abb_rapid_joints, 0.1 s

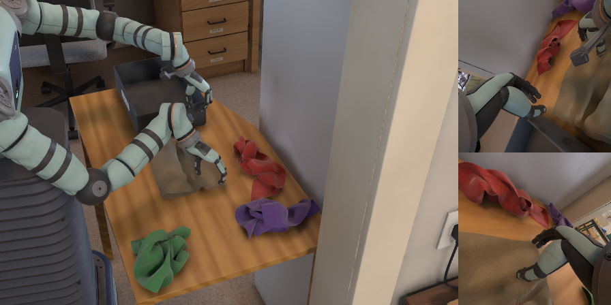R joints 42 11 -29 83 29 -118 111, 563 -135 817, 2 -1 -100, 78 -62 2, 60, tips 12 3 105, 18 75 106, 3 75 105. L joints 66 34 -52 88 77 -95 71, 560 67 912, -16 5 -99, -94 28 17, 15, tips 13 -26 104, 18 -53 105, 3 -53 105. Torso joints 255. Base. Camera 367 -1332 1877, 16 76 -63, 98 -20 0
T_ROB_R: MoveAbsJ [41.5,10.9,-28.9,82.8,29.3,-117.5,111.3], vmax, fine, tool0;
T_ROB_R: g_MoveTo 59.9;
T_ROB_R: Set_thumb [12.4,2.9,104.6];
T_ROB_R: Set_index [17.9,75.4,105.6];
T_ROB_R: Set_middle [2.9,75.3,105.4];
T_ROB_L: MoveAbsJ [66.3,33.8,-52.1,88.1,77.1,-94.8,71.2], vmax, fine, tool0;
T_ROB_L: g_MoveTo 14.7;
T_ROB_L: Set_thumb [12.8,-25.7,104.3];
T_ROB_L: Set_index [17.8,-53.0,105.1];
T_ROB_L: Set_middle [3.4,-53.0,105.0];
Set_torso [254.5];
Set_base [0.0,0.0,0.0];

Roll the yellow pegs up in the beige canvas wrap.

T_ROB_R: MoveAbsJ [41.4,10.4,-29.1,81.6,28.5,-117.0,112.2], vmax, fine, tool0;
T_ROB_R: g_MoveTo 60.2;
T_ROB_R: Set_thumb [12.4,2.6,104.6];
T_ROB_R: Set_index [17.9,75.6,105.6];
T_ROB_R: Set_middle [3.0,75.6,105.4];
T_ROB_L: Set_thumb [12.9,-25.6,104.4];
T_ROB_L: Set_index [17.7,-53.2,105.1];
T_ROB_L: Set_middle [3.4,-52.6,105.2];
